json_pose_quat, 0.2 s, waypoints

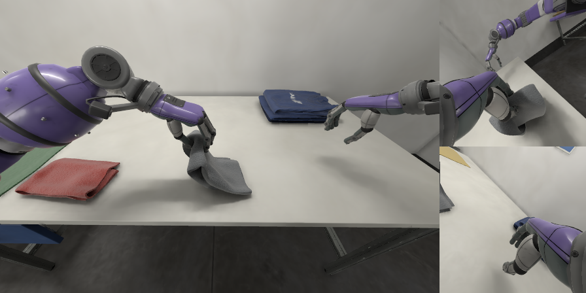R 555 -341 930, 13 6 -99, 90 42 14, 44, tips 15 17 124, 21 76 125, 4 76 126, -13 76 122. L 486 53 932, -1 -22 -97, 0 97 -22, 9, tips 15 -39 122, 21 -63 126, 4 -63 125, -13 -59 122. Base. Head 0 40. Camera 209 0 1169, 76 0 -64, 0 -100 0
{"right": {"position": [0.555, -0.341, 0.930], "rotation": [0.038, 0.537, 0.840, 0.060], "gripper": 0.044, "thumb": [0.015, 0.017, 0.124], "index": [0.021, 0.076, 0.125], "middle": [0.004, 0.076, 0.126], "ring": [-0.013, 0.076, 0.122]}, "left": {"position": [0.486, 0.053, 0.932], "rotation": [0.003, -0.001, -0.994, 0.113], "gripper": 0.009, "thumb": [0.015, -0.039, 0.122], "index": [0.021, -0.063, 0.126], "middle": [0.004, -0.063, 0.125], "ring": [-0.013, -0.059, 0.122]}, "base": [0.000, 0.000, 0.000], "head": [0.000, 0.701]}

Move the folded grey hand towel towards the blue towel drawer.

{"right": {"thumb": [0.015, 0.018, 0.124], "middle": [0.004, 0.076, 0.125]}, "left": {"position": [0.486, 0.069, 0.925], "rotation": [0.003, -0.001, -0.993, 0.122], "gripper": 0.000, "thumb": [0.018, -0.054, 0.116], "index": [0.020, -0.050, 0.121], "middle": [0.004, -0.057, 0.123], "ring": [-0.013, -0.058, 0.122]}}
